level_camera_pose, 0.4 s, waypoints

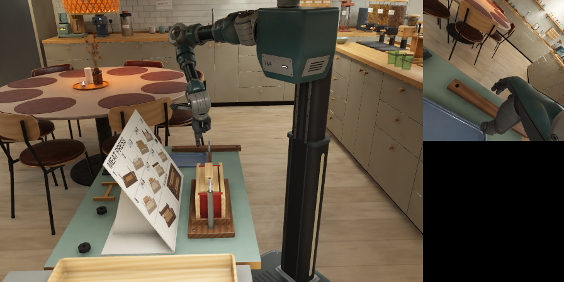R -68 572 1397, -1 100 0, -1 0 100, 74, tips 15 2 124, 24 91 126, 6 91 126, -10 40 66, -21 39 60. Base. Camera 622, -1 38 92, 100 2 0
R483643599499600500499500600074t500500500i500500500m500500500r500500500l500500500 B500500500

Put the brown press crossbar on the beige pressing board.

R491645601499600500500500600074t500499500r500501500
